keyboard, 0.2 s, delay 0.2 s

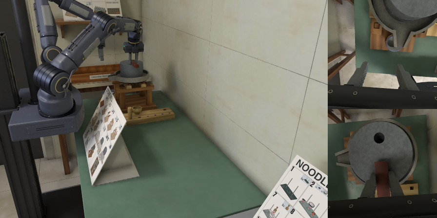R -181 418 1635, -9 97 24, 94 0 34, 25. L -381 404 1676, 1 100 0, 34 0 -94, 60. Base. Camera 726, 0 41 91, 100 -1 0

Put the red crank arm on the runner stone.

R> z19
